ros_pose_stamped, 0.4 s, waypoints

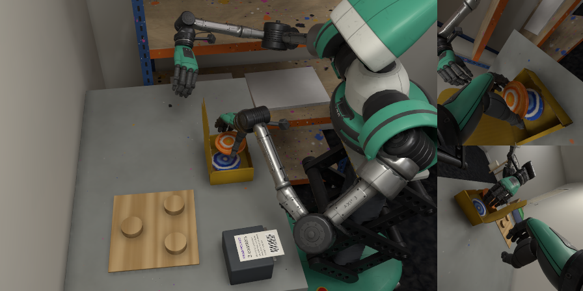R 551 -251 174, 36 35 -87, -30 92 24, 32, tips 15 23 124, 21 70 125, 4 70 125, -12 71 122, -27 73 109. L 418 -76 101, 30 0 -95, -2 100 -1, 90, tips 15 6 125, 21 -100 125, 4 -100 126, -12 -95 121, -28 -96 106. Base. Camera 567 885 1068, -8 -70 -71, -99 11 0
right_pose: {position: {x: 0.5513, y: -0.2509, z: 0.1743}, orientation: {x: -0.125, y: 0.958, z: 0.154, w: 0.207}}
right_gripper: {position: 0.0319}
right_thumb: {thumb_x: 0.0153, thumb_y: 0.0233, thumb_z: 0.1241}
right_index: {index_x: 0.0210, index_y: 0.0700, index_z: 0.1255}
right_middle: {middle_x: 0.0041, middle_y: 0.0704, middle_z: 0.1253}
right_ring: {ring_x: -0.0124, ring_y: 0.0708, ring_z: 0.1217}
right_little: {little_x: -0.0274, little_y: 0.0729, little_z: 0.1095}
left_pose: {position: {x: 0.4176, y: -0.0762, z: 0.1011}, orientation: {x: -0.013, y: 0.989, z: -0.004, w: 0.150}}
left_gripper: {position: 0.0904}
left_thumb: {thumb_x: 0.0148, thumb_y: 0.0056, thumb_z: 0.1248}
left_index: {index_x: 0.0209, index_y: -0.0997, index_z: 0.1250}
left_middle: {middle_x: 0.0039, middle_y: -0.1000, middle_z: 0.1259}
left_ring: {ring_x: -0.0125, ring_y: -0.0954, ring_z: 0.1213}
left_little: {little_x: -0.0280, little_y: -0.0962, little_z: 0.1065}
base: {forward: 0.0000, left: 0.0000, turn_left: 0.000}

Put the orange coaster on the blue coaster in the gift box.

right_pose: {position: {x: 0.5513, y: -0.2510, z: 0.1742}, orientation: {x: -0.125, y: 0.958, z: 0.154, w: 0.207}}
right_gripper: {position: 0.0322}
right_thumb: {thumb_x: 0.0147, thumb_y: 0.0225, thumb_z: 0.1243}
right_index: {index_x: 0.0210, index_y: 0.0698, index_z: 0.1256}
right_middle: {middle_x: 0.0041, middle_y: 0.0695, middle_z: 0.1249}
right_ring: {ring_x: -0.0124, ring_y: 0.0715, ring_z: 0.1218}
right_little: {little_x: -0.0274, little_y: 0.0727, little_z: 0.1095}
left_pose: {position: {x: 0.4269, y: -0.0753, z: 0.0777}, orientation: {x: -0.013, y: 0.989, z: -0.005, w: 0.150}}
left_gripper: {position: 0.0752}
left_thumb: {thumb_x: 0.0146, thumb_y: -0.0108, thumb_z: 0.1280}
left_index: {index_x: 0.0203, index_y: -0.0859, index_z: 0.1272}
left_middle: {middle_x: 0.0040, middle_y: -0.0978, middle_z: 0.1263}
left_ring: {ring_x: -0.0125, ring_y: -0.0957, ring_z: 0.1214}
left_little: {little_x: -0.0275, little_y: -0.0970, little_z: 0.1064}
base: {forward: -0.0001, left: 0.0000, turn_left: 0.000}
